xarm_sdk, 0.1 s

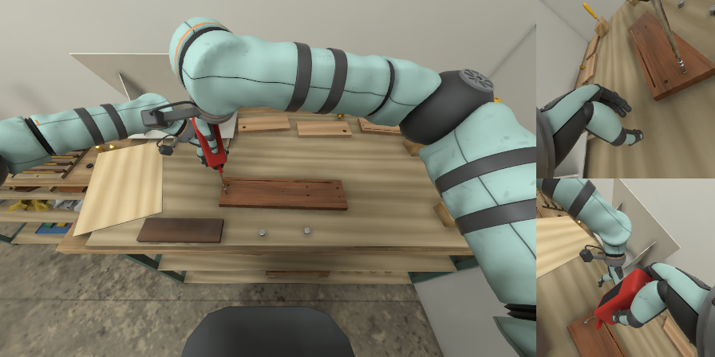R 463 123 224, -3 11 -99, 94 35 2, 35, tips 6 15 104, 16 62 105, 4 64 105. L 566 168 53, -5 2 -100, -31 95 3, 34, tips 13 -16 105, 18 -62 105, 4 -63 105. Base. Head 0 42. Camera 165 1 481, 62 0 -79, 0 -100 0
right.set_servo_cartesian([463.1, 123.1, 223.7, 179.1, -6.7, 110.5])
right.set_gripper_position(370)
right.move_thumb(6.1, 15.4, 103.7)
right.move_index(16.0, 62.0, 104.8)
right.move_middle(3.8, 64.1, 105.2)
left.set_servo_cartesian([565.8, 167.9, 53.4, 178.1, -2.2, -162.0])
left.set_gripper_position(359)
left.move_thumb(12.8, -15.9, 104.7)
left.move_index(17.8, -62.4, 105.2)
left.move_middle(3.6, -62.6, 105.2)
base.move(0.0, 0.0, 0.0)
head.move(-0.1, 42.0)

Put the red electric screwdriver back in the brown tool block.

right.set_servo_cartesian([463.2, 120.5, 246.8, 179.1, -6.6, 109.9])
right.set_gripper_position(213)
right.move_thumb(16.1, 60.4, 81.6)
right.move_index(16.8, 33.7, 94.1)
right.move_middle(4.0, 44.9, 98.8)
left.set_servo_cartesian([566.0, 168.0, 53.4, 178.0, -2.1, -162.0])
left.set_gripper_position(360)
left.move_thumb(12.7, -15.6, 105.0)
left.move_index(17.7, -62.3, 105.0)
left.move_middle(3.5, -62.3, 105.1)
base.move(0.1, -0.1, 0.0)
